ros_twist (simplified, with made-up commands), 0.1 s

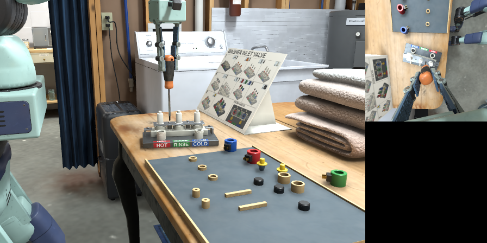R 445 310 1006, 0 1 -100, -94 -33 0, 32. Camera 160 -765 1112, 28 93 -25, 96 -29 0

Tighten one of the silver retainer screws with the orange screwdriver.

twist: {linear: {x: 0.000, y: -0.008, z: -0.001}, angular: {x: 0.01, y: 0.00, z: 2.22}}
gripper: {position: 0.000}
